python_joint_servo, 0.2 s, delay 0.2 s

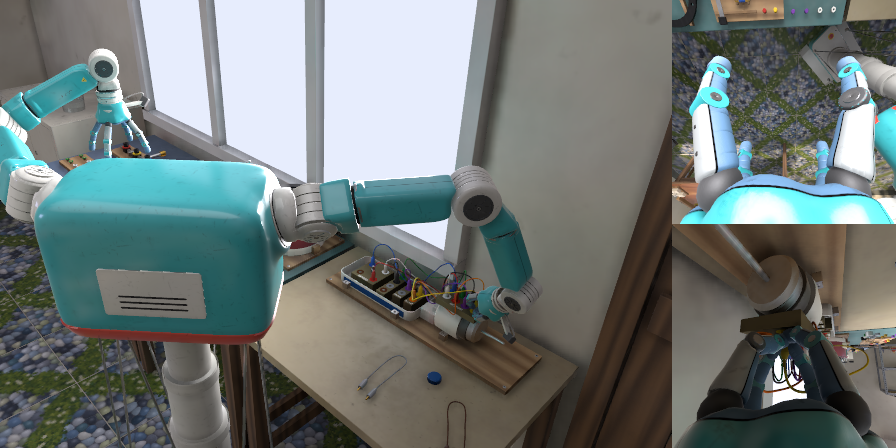R joints 38 101 -123 78 51 51 -15, 219 -686 143, 64 24 -73, 21 86 46, 2, tips 0 -1 120, 6 0 122, 0 14 121, -12 0 121. L joints 79 62 -41 108 -76 115 -24, 406 259 474, 1 0 -100, 0 -100 0, 126, tips 0 73 123, 73 0 123, 0 -73 123, -73 0 123. Torso joints 568. Base. Camera -930 -368 1046, 86 4 -50, 5 -100 2
right.servo_j([0.661, 1.768, -2.145, 1.359, 0.887, 0.894, -0.254])
right.gripper.move(0.002)
right.move_thumb(0.000, -0.001, 0.120)
right.move_index(0.006, 0.000, 0.122)
right.move_middle(0.000, 0.014, 0.121)
right.move_ring(-0.012, 0.000, 0.121)
left.servo_j([1.372, 1.085, -0.721, 1.884, -1.335, 2.013, -0.419])
left.gripper.move(0.126)
left.move_thumb(0.000, 0.073, 0.123)
left.move_index(0.073, 0.000, 0.123)
left.move_middle(0.000, -0.073, 0.123)
left.move_ring(-0.073, 0.000, 0.123)
torso.move(0.568)
base.move(0.000, 0.000, 0.000)

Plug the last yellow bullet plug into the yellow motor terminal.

right.servo_j([0.660, 1.766, -2.145, 1.356, 0.887, 0.898, -0.252])
right.gripper.move(0.026)
right.move_thumb(0.000, -0.018, 0.123)
right.move_index(0.019, 0.000, 0.123)
right.move_middle(0.000, 0.020, 0.124)
right.move_ring(-0.021, 0.000, 0.124)
left.servo_j([1.372, 1.084, -0.722, 1.883, -1.336, 2.012, -0.419])
